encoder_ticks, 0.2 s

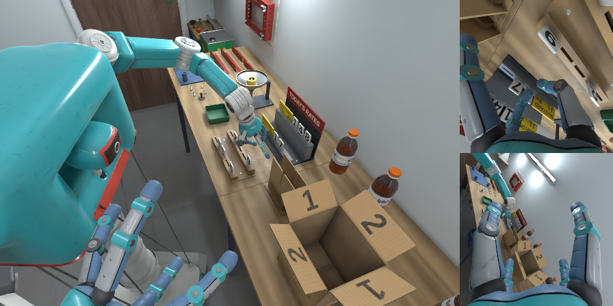R joints 21 46 30 130 -66 72 -106, 349 -258 521, 37 93 -7, 93 -36 2, 126, tips 0 -73 123, 72 0 123, 0 72 123, -72 0 123. L joints 47 57 -61 103 -131 75 -100, 499 314 109, 34 10 -94, -86 -37 -35, 15, tips 0 10 123, 96 0 108, 0 -18 123, -96 0 108. Torso joints 592. Base. Camera 425 -378 779, -3 69 -73, 100 3 -1
2285,2570,2386,3526,1298,2872,843,126,0,-73,123,72,0,123,0,72,123,-72,0,123,2583,2694,1356,3215,555,2901,907,15,0,10,123,96,0,108,0,-18,123,-96,0,108,592,0,0,2048

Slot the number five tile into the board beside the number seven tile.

2285,2570,2386,3526,1297,2872,843,126,0,-73,123,72,0,123,0,72,123,-72,0,123,2549,2699,1347,3325,500,2927,1001,15,0,11,123,98,0,105,0,-18,123,-98,0,105,592,0,0,2048
